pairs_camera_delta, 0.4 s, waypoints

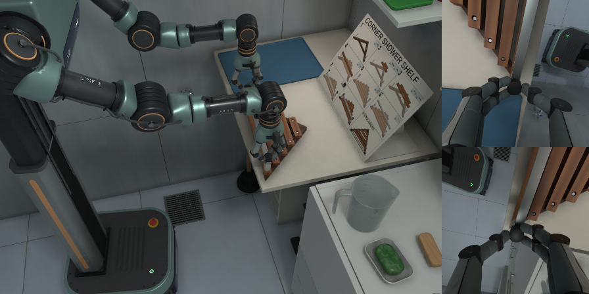R 141 26 1299, 4 65 76, 88 -39 29, 15, tips 0 -17 145, 12 16 146, -12 16 146. L 92 -213 1510, 5 66 75, -95 25 -16, 15, tips 0 17 145, 12 -15 146, -12 -15 146. Base. Camera 1098, -5 -65 -75

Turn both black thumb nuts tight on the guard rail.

R: position x=+0 y=-2 z=+1 rotation rx=+2.2 ry=+33.7 rz=+38.3 grip=-14 thumb thumb_x=+0 thumb_y=+14 thumb_z=-6 index index_x=+0 index_y=-10 index_z=-4 middle middle_x=+0 middle_y=-10 middle_z=-4 | L: position x=+0 y=-2 z=+1 rotation rx=+2.4 ry=+33.5 rz=+38.7 grip=-15 thumb thumb_x=+0 thumb_y=-13 thumb_z=-5 index index_x=+0 index_y=+9 index_z=-4 middle middle_x=+0 middle_y=+8 middle_z=-3 | base forward=+0 left=+0 turn_left=+0.0
